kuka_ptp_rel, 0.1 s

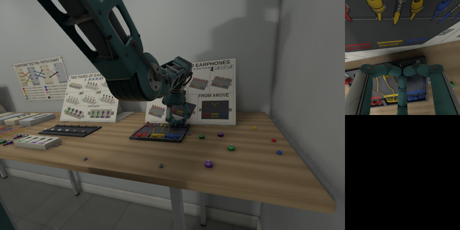R joints -53 29 70 32 -75 125, 339 436 17, 0 1 -100, 28 -96 -1, 7, tips 0 -12 135, 10 6 136, -11 6 135. Torso joints 685. Base. Camera 195 -172 255, 20 93 -30, 97 -24 -10

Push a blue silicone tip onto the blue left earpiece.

PTP_REL {A1 0.00, A2 0.02, A3 -0.05, A4 0.01, A5 0.02, A6 -0.02}
GRIP(0.0)
